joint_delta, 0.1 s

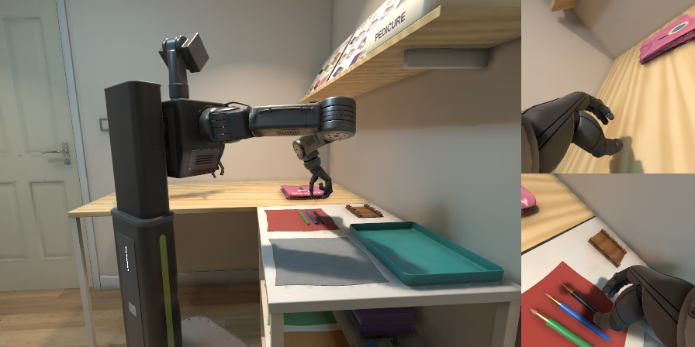R joints 100 76 -116 126 58 -81 106, 417 -335 93, -14 17 -98, 63 -74 -22, 33, tips 13 17 104, 20 62 105, 6 62 105, -8 33 55, -18 33 50. L joints -2 62 -4 129 41 -59 31, 469 296 111, 20 -4 -98, -97 16 -21, 32, tips 13 -17 105, 20 -62 105, 5 -62 105, -8 -34 55, -18 -33 50. Torso joints 680. Base. Camera -462 -757 328, 77 62 -15, 62 -78 -2

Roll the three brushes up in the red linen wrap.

R500502500501499501499501t500499500i500500500m500501500r500500500l500500499 L500500500502499498501501t500500500i500501500m500501500r500500500l500500500 B499498495
